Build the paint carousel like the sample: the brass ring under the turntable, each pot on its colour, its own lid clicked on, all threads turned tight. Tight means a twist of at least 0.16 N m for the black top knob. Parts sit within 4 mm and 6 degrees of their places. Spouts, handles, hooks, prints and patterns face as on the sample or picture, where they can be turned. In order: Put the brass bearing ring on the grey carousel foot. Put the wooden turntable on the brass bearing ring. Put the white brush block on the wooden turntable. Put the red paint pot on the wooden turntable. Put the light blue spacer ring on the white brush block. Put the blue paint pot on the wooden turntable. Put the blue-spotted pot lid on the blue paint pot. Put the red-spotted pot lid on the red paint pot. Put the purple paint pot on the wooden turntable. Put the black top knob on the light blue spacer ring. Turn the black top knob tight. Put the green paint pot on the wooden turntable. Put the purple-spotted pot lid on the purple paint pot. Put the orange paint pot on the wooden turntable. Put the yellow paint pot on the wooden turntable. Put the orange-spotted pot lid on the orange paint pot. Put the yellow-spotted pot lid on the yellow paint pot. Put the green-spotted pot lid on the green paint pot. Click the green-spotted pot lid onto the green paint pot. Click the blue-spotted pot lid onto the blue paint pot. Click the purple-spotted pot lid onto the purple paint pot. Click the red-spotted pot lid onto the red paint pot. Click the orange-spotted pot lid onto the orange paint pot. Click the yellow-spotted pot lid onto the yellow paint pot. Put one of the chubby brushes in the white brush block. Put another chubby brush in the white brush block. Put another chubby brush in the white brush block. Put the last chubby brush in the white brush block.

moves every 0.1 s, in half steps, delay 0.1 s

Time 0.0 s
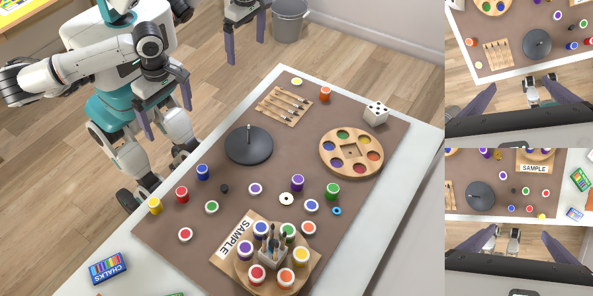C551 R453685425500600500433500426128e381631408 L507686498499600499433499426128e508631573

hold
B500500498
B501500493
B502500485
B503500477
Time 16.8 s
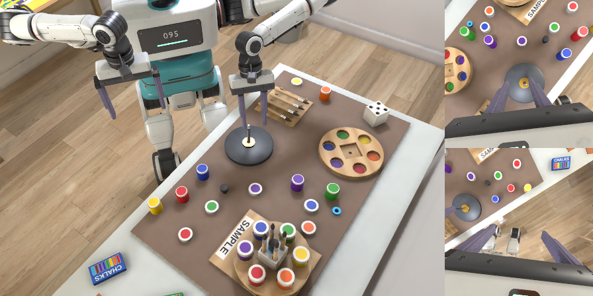C551 R430685438500600500403500476128e361631464 L513722455505596472402500482053e566649522

L591474492510482501540
L599504491510482501540
L601526489508482503540
L599536491508480503540e513524515
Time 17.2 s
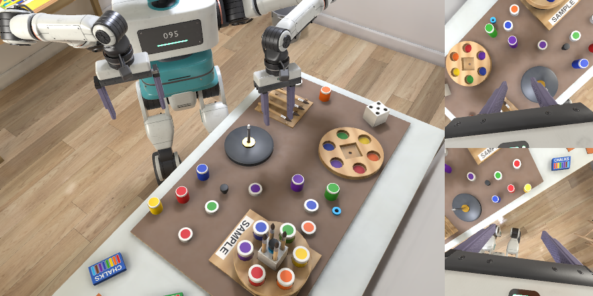C551 R430685438500600500403500476128e361631464 L533718453506598480405499469076e570651529

L597538490508480503534e508518507
L595538488508482503500
L595540490510482503500
L595538490508482503500
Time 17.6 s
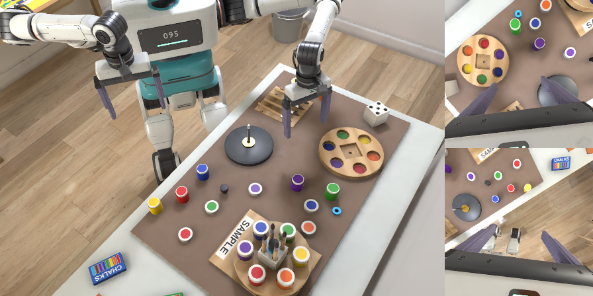C551 R430685438500600500403500476128e361631464 L555727450505599488410499456121e572657531

L595538488508482503500
L595538488508482503500
L591540488508482503500
L587540490506484504500
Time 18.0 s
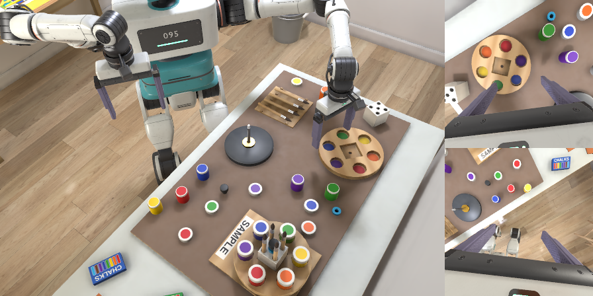C551 R430685438500600500403500476128e361631464 L576735448502600496417499444121e572661527

L575540491504486504500
L557536492504488502500
L532530494502492500500
L514524495
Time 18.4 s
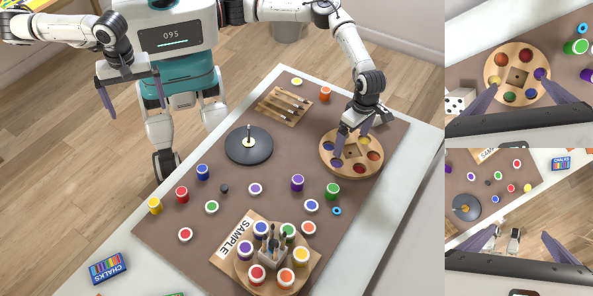C551 R430685438500600500403500476128e361631464 L591744447499600500424499435121e570666519

L504514498
hold
hold
hold
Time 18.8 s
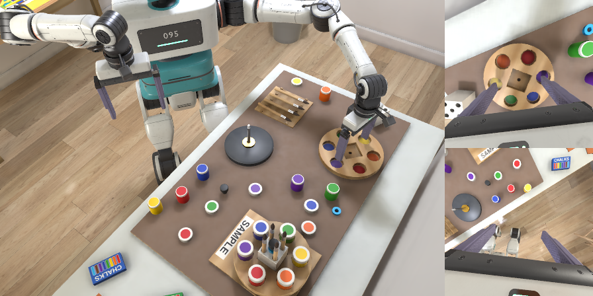C551 R430685438500600500403500476128e361631464 L592746446500600499424499435121e570667518

hold
L500514498502498500500
L500526496
L500528498
L500520500
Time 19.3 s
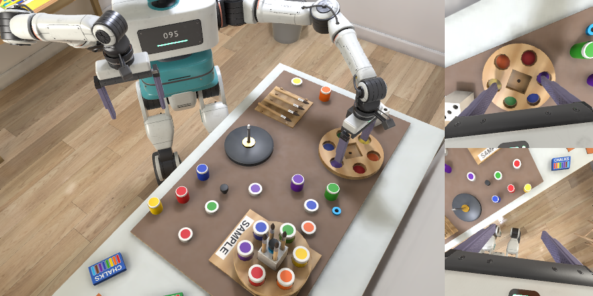C551 R430685438500600500403500476128e361631464 L592749446500600500425500434121e569669516

L500510500
hold
L500500500
L500500500500500500460
L500500500500500500460
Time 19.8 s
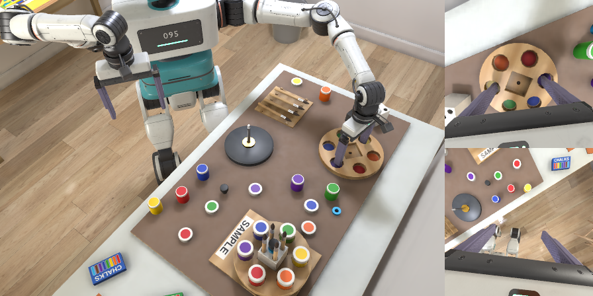C551 R430685438500600500403500476128e361631464 L592752446500600500425500434121e569670516

L500500500500500500460
hold
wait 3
L500500500500500500460
L500500500500500500490
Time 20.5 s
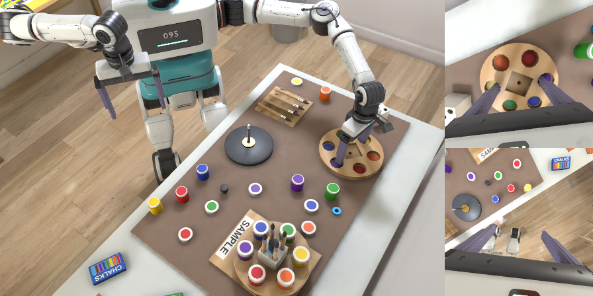C551 R430685438500600500403500476128e361631464 L592752446500600500425500434108e569670516

L500500500500500500490
L498492500500500500490
L496476500500502500500
L480460501500508500500
L452448505500516500500
L429444509500520500500
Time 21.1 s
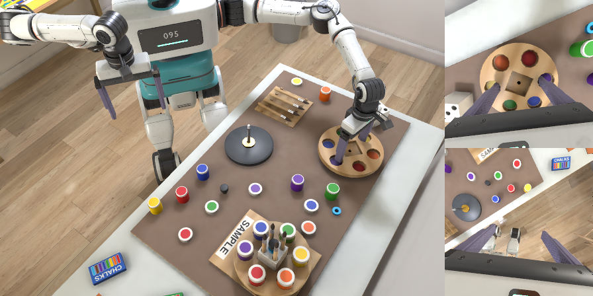C551 R430685438500600500403500476128e361631464 L590748446500600500423500436108e570668517

L415446510500522500500
L411452510500524500500
L409454512502526502500
L407456512502526502500
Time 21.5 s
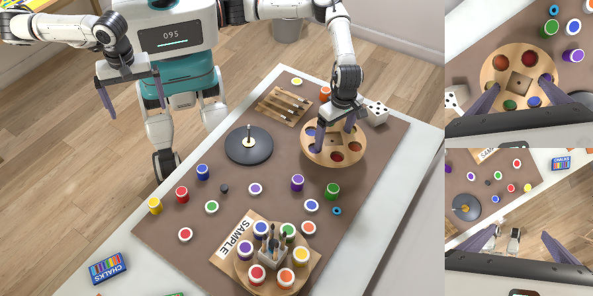C551 R430685438500600500403500476128e361631464 L572737448501600500413501450108e571663523

L405458510500524502500e494474502
L407458510500526502500
L407458512502526502500
L407458510502524500500
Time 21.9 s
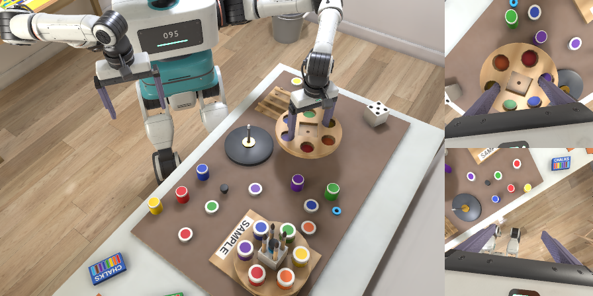C551 R430685438500600500403500476128e361631464 L552727451500600500405500468108e570658524

L407456510500524500500
L407458510500526502500e479470479
L405462512500526502500e476466476
L405470512500524500500e472470470
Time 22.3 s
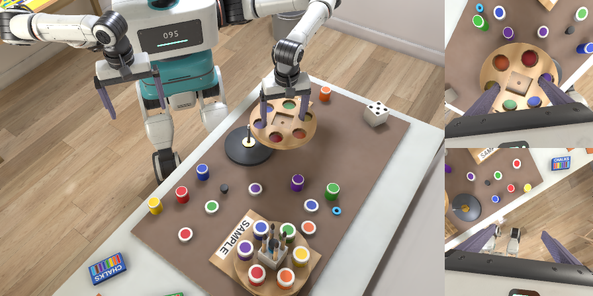C551 R430685438500600500403500476128e361631464 L531718453500600500401500487108e566652519

L405482512500524500500e470476466
L419502509502522502500e474488466
L443528506502518502500e484500473
L470540504500512502500
